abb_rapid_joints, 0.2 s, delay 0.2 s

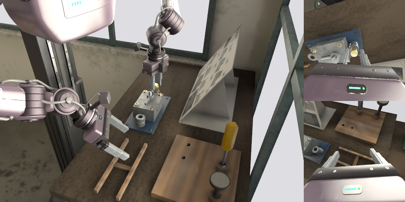R joints 45 71 -110 132 14 -34 -128, 328 -111 937, 52 44 -73, 64 -77 0, 98. L joints -4 69 -41 134 -72 -46 132, 202 237 901, 0 0 -100, 5 100 0, 33. Torso joints 859. Base. Camera 688 -482 1463, -46 66 -60, 82 57 0
T_ROB_R: MoveAbsJ [45.1,71.0,-110.5,132.2,14.3,-33.9,-128.1], vmax, fine, tool0;
T_ROB_R: g_MoveTo 98.3;
T_ROB_L: MoveAbsJ [-3.7,68.5,-40.7,134.4,-72.3,-46.0,131.6], vmax, fine, tool0;
T_ROB_L: g_MoveTo 33.3;
Set_torso [859.3];
Set_base [0.0,0.0,0.0];

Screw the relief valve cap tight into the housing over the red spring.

T_ROB_L: MoveAbsJ [-3.8,68.0,-40.3,134.3,-73.0,-46.0,137.8], vmax, fine, tool0;
T_ROB_L: g_MoveTo 21.9;
Set_base [0.1,0.1,0.0];
